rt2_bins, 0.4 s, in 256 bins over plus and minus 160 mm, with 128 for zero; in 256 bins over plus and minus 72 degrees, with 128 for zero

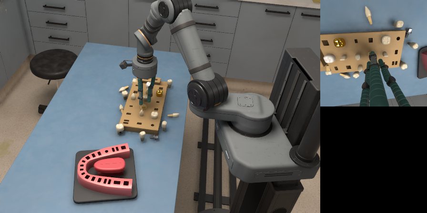R 387 -337 935, 0 1 -100, -43 90 1, 30. Base. Camera 505 818 1869, -13 -76 -64, -99 12 5

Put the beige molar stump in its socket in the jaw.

0 126 123 115 128 129 128 195 128 128 128
